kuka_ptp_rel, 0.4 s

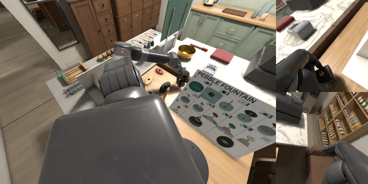R joints 121 27 -79 57 -99 93 -151, 584 -208 544, 0 0 -100, 100 0 0, 96, tips 15 -12 123, 21 106 124, 4 106 125, -13 107 122, -28 104 102. L joints 11 73 -25 97 75 -40 18, 445 415 58, 0 -25 -97, -100 0 0, 18, tips 15 -24 124, 15 -70 125, 7 -44 68, -10 -40 61, -21 -40 55. Torso joints 385. Base. Head 75 56. Camera 11 70 605, 14 53 -83, 96 -26 0

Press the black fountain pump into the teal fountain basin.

R: PTP_REL {A1 -0.02, A2 -0.03, A3 -0.01, A4 -0.09, A5 0.00, A6 -0.03, A7 -0.06}
L: PTP_REL {A1 -3.73, A2 16.25, A3 5.30, A4 4.02, A5 17.69, A6 1.32, A7 -3.59}
L: GRIP(2.8)
L: SET_thumb({thumb_x -0.8, thumb_y 1.1, thumb_z 0.9})
L: SET_middle({middle_x 0.1, middle_y -0.1, middle_z -4.2})
L: SET_ring({ring_x 0.2, ring_y -0.9, ring_z -2.8})
L: SET_little({little_x -0.5, little_y -0.9, little_z -2.4})
